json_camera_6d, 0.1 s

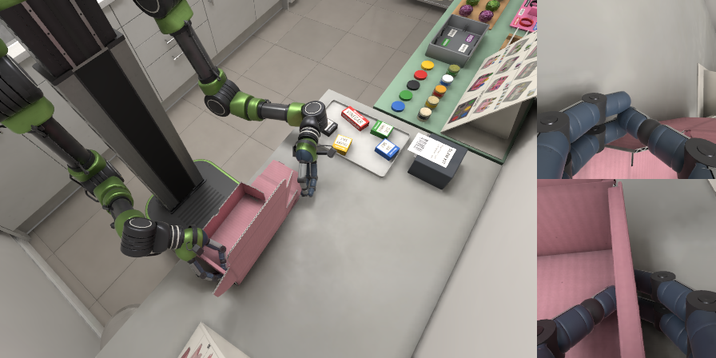R -131 251 819, 62 72 32, -60 69 -40, 3, tips 0 -11 143, 12 9 147, -12 9 145. L 111 37 882, 0 100 8, -45 7 -89, 0, tips 0 2 142, 12 -6 146, -12 -5 146. Base. Camera 844, -9 -49 -87
{"right": {"position": [-0.131, 0.251, 0.819], "rotation": [0.504, -0.053, -0.862, -0.603, 0.693, -0.395], "gripper": 0.003, "thumb": [0.000, -0.011, 0.143], "index": [0.012, 0.009, 0.147], "middle": [-0.012, 0.009, 0.145]}, "left": {"position": [0.111, 0.037, 0.882], "rotation": [0.892, 0.039, -0.449, -0.451, 0.070, -0.890], "gripper": 0.000, "thumb": [0.000, 0.002, 0.142], "index": [0.012, -0.006, 0.146], "middle": [-0.012, -0.005, 0.146]}, "base": [0.000, 0.000, 0.000]}

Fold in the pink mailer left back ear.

{"right": {"position": [-0.129, 0.255, 0.826], "rotation": [0.485, -0.073, -0.871, -0.602, 0.696, -0.393], "gripper": 0.000, "thumb": [0.000, 0.016, 0.128], "index": [0.012, -0.017, 0.133], "middle": [-0.012, -0.012, 0.134]}, "left": {"position": [0.076, 0.036, 0.887], "rotation": [0.908, 0.135, -0.397, -0.412, 0.105, -0.905], "gripper": 0.000, "thumb": [0.000, 0.004, 0.143], "index": [0.012, -0.005, 0.146], "middle": [-0.012, -0.005, 0.146]}, "base": [0.000, 0.000, 0.000]}
